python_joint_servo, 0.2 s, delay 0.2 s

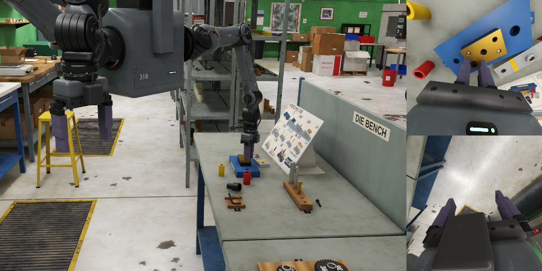R joints 2 127 -6 115 -70 32 118, 353 -497 480, 0 0 -100, 0 -100 0, 94. L joints 34 99 -109 100 -15 -2 92, 91 612 76, 0 0 -100, -8 100 0, 22. Torso joints 628. Base. Camera 1008 -969 730, -58 76 -29, 79 61 3
right.servo_j([0.041, 2.214, -0.103, 2.014, -1.218, 0.551, 2.067])
right.gripper.move(0.094)
left.servo_j([0.591, 1.735, -1.898, 1.738, -0.268, -0.027, 1.602])
left.gripper.move(0.022)
torso.move(0.628)
base.move(0.000, 0.000, 0.000)

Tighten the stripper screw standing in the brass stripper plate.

left.servo_j([0.681, 1.740, -1.968, 1.736, -0.291, -0.029, 2.452])
